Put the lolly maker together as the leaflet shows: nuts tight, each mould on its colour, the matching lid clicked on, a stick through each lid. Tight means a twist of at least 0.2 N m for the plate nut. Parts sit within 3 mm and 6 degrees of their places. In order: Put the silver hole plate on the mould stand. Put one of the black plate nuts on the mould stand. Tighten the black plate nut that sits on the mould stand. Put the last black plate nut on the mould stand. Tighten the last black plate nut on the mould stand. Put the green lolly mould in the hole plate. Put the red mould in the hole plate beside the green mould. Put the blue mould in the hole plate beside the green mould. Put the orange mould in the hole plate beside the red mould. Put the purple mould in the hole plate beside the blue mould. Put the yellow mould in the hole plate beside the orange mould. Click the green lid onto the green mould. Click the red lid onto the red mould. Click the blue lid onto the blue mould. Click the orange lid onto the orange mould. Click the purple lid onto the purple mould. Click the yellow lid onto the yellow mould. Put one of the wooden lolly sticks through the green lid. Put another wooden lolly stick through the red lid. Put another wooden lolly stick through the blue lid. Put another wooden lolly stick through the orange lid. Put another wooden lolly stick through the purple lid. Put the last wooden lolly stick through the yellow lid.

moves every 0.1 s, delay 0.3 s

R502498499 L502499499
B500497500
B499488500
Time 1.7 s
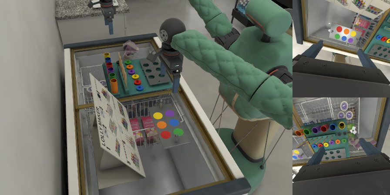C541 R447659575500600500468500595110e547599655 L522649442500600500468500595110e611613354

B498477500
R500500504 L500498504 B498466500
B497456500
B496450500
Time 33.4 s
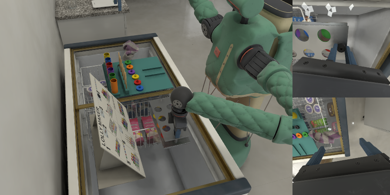C541 R453659654500600500468500595110e554615730 L534711427500600500486500401025e650654376

L502499499499554500500e495499500
L502499499499554500500
L502499499500555500500
L502499499500555500500e496500500
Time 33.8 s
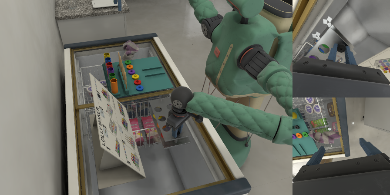C541 R453659654500600500468500595110e554615730 L534711427500600501420500440025e650655376

L502499499500555500500
L502499499499555500500
L501499499500554500500e495500500
L501499499500554500500
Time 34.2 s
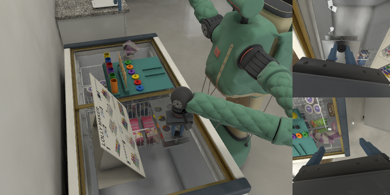C541 R453659654500600500468500595110e554615730 L534711427500600500401500515025e650656376

L501499499500555500500
L501499499500555500500e495500500
L501499499500555501500
L501499499500548501500
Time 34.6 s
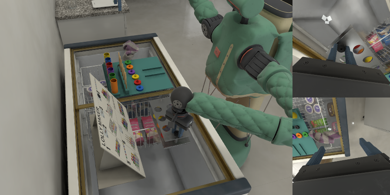C541 R453659654500600500468500595110e554615730 L534711427500600500440500580025e650657376

L501499499500538500500e496499500
L501499499500525500500
L501499500500511500500
hold
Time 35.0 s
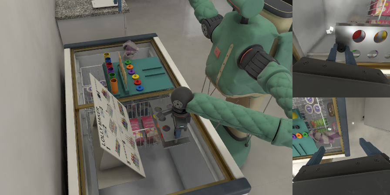C541 R453659654500600500468500595110e554615730 L534711427500600500509500600025e650657375

hold
L501499500500500500511
hold
hold
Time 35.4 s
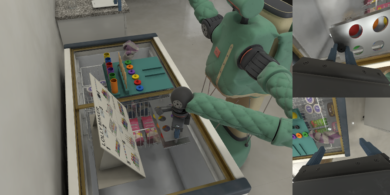C541 R453659653500600500468500595110e554615730 L534711427500600500524500597025e650657376

hold
L501499500500498500500
L501499500500487500500
L501499500500473500500
L501499500500458500500e496498500
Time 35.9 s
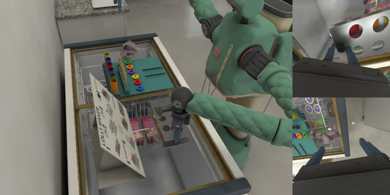C541 R453659653500600500468500595110e554615730 L534711427500600500525500597036e650657376

L501498500500448500500
L501498500500445500500e495495501
L501499500500443500500
L501499500500444500500e496495501
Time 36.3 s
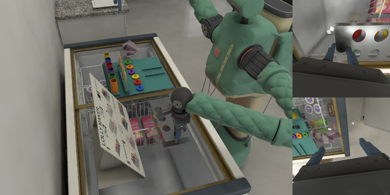C541 R453658653500600500468500595110e554615730 L534711427500600500480500598036e650657376

L501499500500444500500
L501498500500444500500
L501499500500445500500e497496500
L501499500500444500500
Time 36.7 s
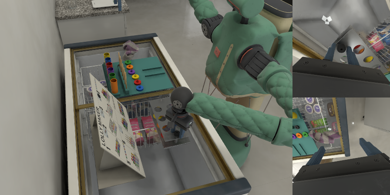C541 R453659653500600500468500595110e554616730 L534711427500600500415500553036e650656376

L501498500500444500500
L501499500500443500500e495497501
L501499500500444500500
L501498501500444500500e495495501
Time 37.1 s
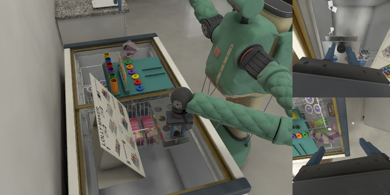C541 R453658653500600500468500595110e554615730 L534711427500600500401500486036e650655376

L501498501500443500500
L501498500500444500500e495495501
L501500500500443500500
L501499500499445500500e495495501
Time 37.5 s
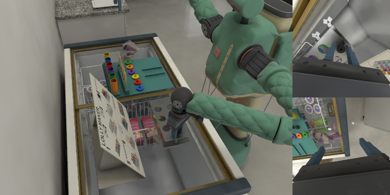C541 R453658653500600500468500595110e554615730 L534711427500600501451501413036e650654376

L501499500500445500500
L501498500500443500500e495495501
L501499500500443500500
L501498500500443500500e495494501
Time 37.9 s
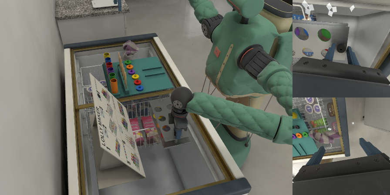C541 R453659653500600500468500595110e554615730 L534711427500600500519500402036e650653376

L501499500500444500500
L501498500500444500500
L501499500500444500500e495495501
L501499500500443500500
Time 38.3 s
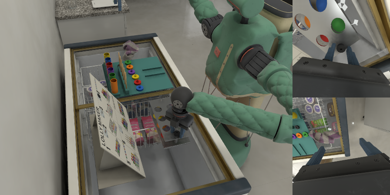C541 R453659653500600500468500595110e554615730 L534711427500600500590500456036e650652376

L501498500500445500500
L501499500500455500500e495495501
L501499500500467500500
L501499500500482500500
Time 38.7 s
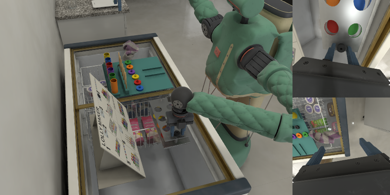C541 R453659653500600500468500595110e554615730 L534710427500600500594500534036e650651376

hold
hold
hold
L501498501500500500464
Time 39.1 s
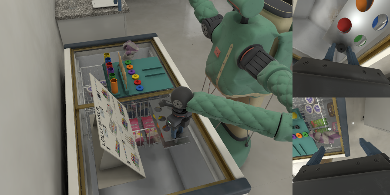C541 R453659654500600500468500595110e554615730 L534711427500600500573500568036e650650377

hold
L501499500
hold
hold
hold
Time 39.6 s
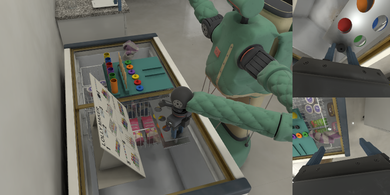C541 R453659653500600500468500595110e554615730 L534710427500600500573500569026e650650377

L501499500500507500500
L501499500500520500500
L501499500500535500500e496500500
L501499500500547500500
L501499500500554500500e495500500
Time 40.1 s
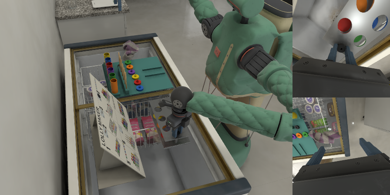C541 R453659654500600500468500595110e554615730 L534710427500600500578500563025e650651377

L501499500500555500500
L501499500500555500500e497500499
L502499500500556500500
L502499500500556500500e495501500
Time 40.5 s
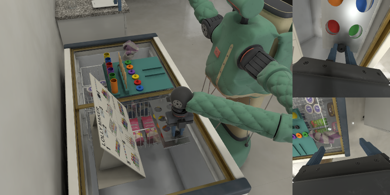C541 R453658653500600500468500595110e554615730 L534711427500600500600500500025e650652377

L502499500500556500500
L502499500500557500500e495501500
L502499500501557500500
L502499500501557500500e496500500
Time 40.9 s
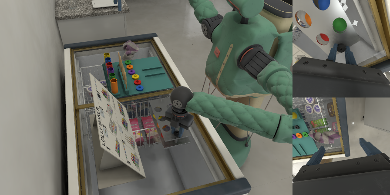C541 R453659654500600500468500595110e554615730 L534711427500600500576500435025e650652376

L502500500500555500500
L502500500500557500500
L502500499500557500500e496501500
L501500499500556500500
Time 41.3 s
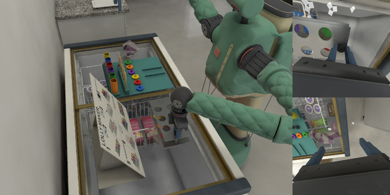C541 R453659654500600500468500595110e554615730 L534711427500600500496500400025e650654376

L501500500500556500500
L501500500500557500500e494501500
L501500500500556500500
L501500500500557500500e496498500
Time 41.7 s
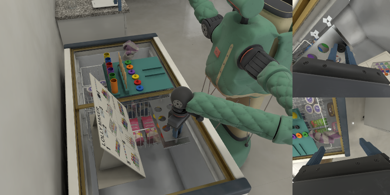C541 R453659654500600500468500595110e554616730 L534711427500600500424500435024e650655376

L502500500500556500500
L502500500500556500500
L502500500500557500500e495501500
L502500500500557500500
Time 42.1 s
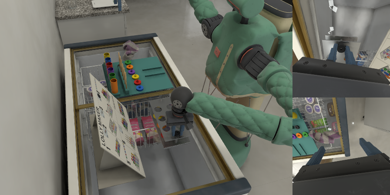C541 R453659653500600500468500595110e554615730 L534711427500600500400500500024e650655376

L502500500500557500500
L502500500500556500500e496501500
L502500500500557500500
L502500500500550500500
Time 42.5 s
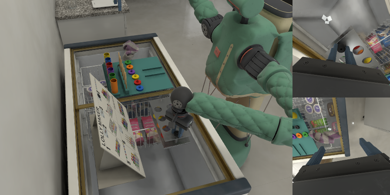C541 R453659654500600500468500595110e554615730 L534711427500600500431500572024e650656376

L502500500500539500500
L502500500500526500500e496498500
hold
L502500499500503500500
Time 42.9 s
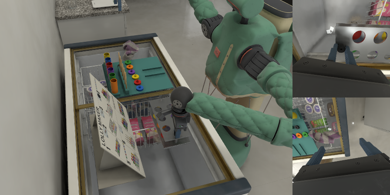C541 R453659654500600500468500595110e554616730 L534711427500600500509500600024e650658375

hold
hold
L502500499501499500512
hold
